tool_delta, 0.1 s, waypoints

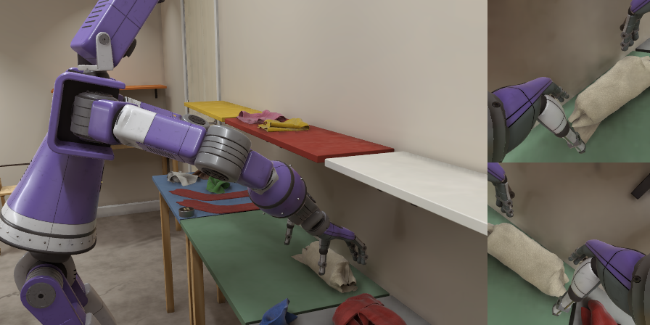R 240 533 1155, 13 99 5, 91 -13 38, 94, tips 15 -7 124, 21 101 125, 4 101 125, -13 102 122. L 172 536 1355, 11 99 4, -97 11 -23, 94, tips 15 7 124, 21 -102 126, 4 -101 126, -13 -102 122. Base. Camera 605, 0 22 98, 100 2 0

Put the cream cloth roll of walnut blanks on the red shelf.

R499505521507500500499t500501500i500500500m500500500r500499500 L501495519496500500501t500500500i500499499m500500500r500500500 B500500500
